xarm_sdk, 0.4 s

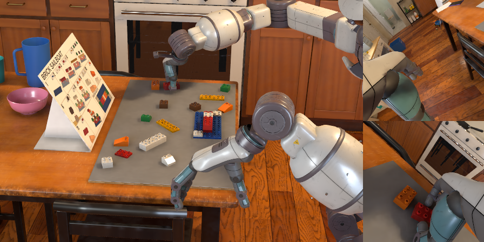R 795 -504 15, 1 0 -100, 24 -97 0, 24, tips 24 27 133, 25 89 135, 9 54 93. L 621 594 229, 0 0 -100, -100 0 0, 119, tips 21 13 152, 30 -130 154, 6 -130 154. Base. Camera 632 1672 969, 5 -89 -45, -100 -6 1
right.set_servo_cartesian([795.0, -503.5, 15.5, 179.9, -0.3, 14.0])
right.set_gripper_position(171)
right.move_thumb(24.4, 27.4, 132.8)
right.move_index(25.0, 89.2, 135.1)
right.move_middle(8.6, 54.2, 92.6)
left.set_servo_cartesian([621.3, 593.6, 229.3, -180.0, 0.0, -90.0])
left.set_gripper_position(850)
left.move_thumb(21.4, 13.5, 151.9)
left.move_index(29.9, -129.6, 153.6)
left.move_middle(5.8, -130.1, 154.5)
base.move(0.0, 0.0, 0.0)

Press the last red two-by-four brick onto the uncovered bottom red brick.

right.set_servo_cartesian([795.8, -503.5, 15.7, 179.9, -0.4, 14.0])
right.set_gripper_position(119)
right.move_thumb(24.4, 32.4, 132.8)
right.move_index(26.0, 84.2, 135.1)
right.move_middle(8.6, 54.2, 92.7)
left.set_servo_cartesian([621.3, 593.9, 229.3, -180.0, 0.0, -89.9])
base.move(0.1, -0.2, 0.0)
